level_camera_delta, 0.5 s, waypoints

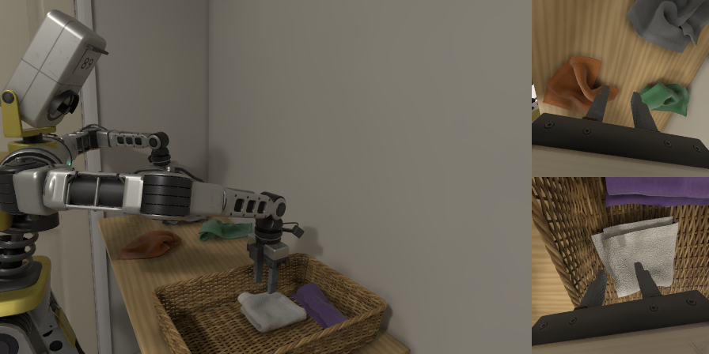R 15 453 830, -3 100 4, 62 5 -79, 46. L -365 362 1320, 13 99 6, 87 -14 47, 37. Base. Camera 532, 1 21 98, 100 -4 0

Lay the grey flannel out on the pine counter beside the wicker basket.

R482412505521464504500 L534512545512553505500 B500500500
